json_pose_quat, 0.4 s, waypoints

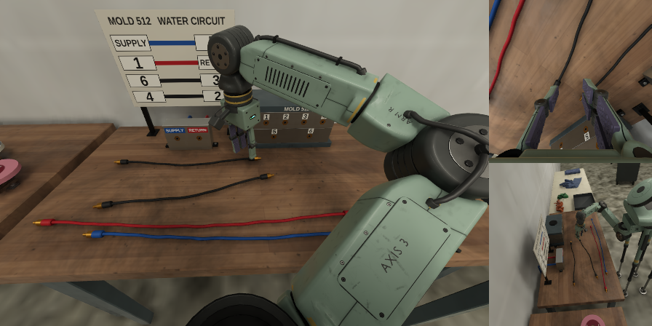R 653 -21 123, 10 -11 -99, 76 65 0, 42. Base. Head -2 40. Camera 241 -3 416, 76 -3 -64, -4 -100 0
{"arm": {"position": [0.653, -0.021, 0.123], "rotation": [0.070, 0.418, 0.905, -0.030], "gripper": 0.042}, "base": [0.000, 0.000, 0.000], "head": [-0.036, 0.700]}

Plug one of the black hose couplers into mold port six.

{"arm": {"position": [0.652, -0.045, 0.119], "rotation": [0.086, 0.543, 0.833, -0.056], "gripper": 0.036}}
